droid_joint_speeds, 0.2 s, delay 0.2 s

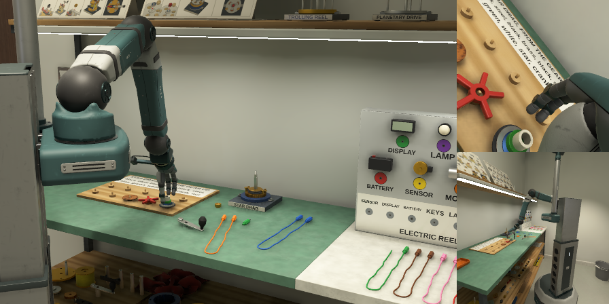R joints -61 64 100 -22 0, 324 506 872, 1 2 -100, 49 87 2, 66, tips 15 6 125, 24 87 125, 6 87 125. Torso joints 810. Base. Camera 19 -1325 1462, 26 94 -23, 96 -27 0

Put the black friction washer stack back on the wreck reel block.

[0.00, 0.15, -0.10, -0.05, 0.00, 0.37, -0.001, 0.022, 0.004, 0.000, -0.026, 0.000, 0.000, -0.026, 0.000, 0.000, 0.000, 0.000, 0.00]
